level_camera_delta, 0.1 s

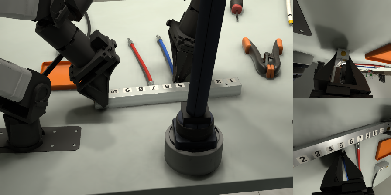R 62 556 858, -38 92 -5, -91 -38 -15, 10. L -94 561 799, 62 78 10, -16 0 99, 30. Camera 578, 0 58 82, 100 1 0

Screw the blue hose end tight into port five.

R497499500507500457490 L500500500500500500490
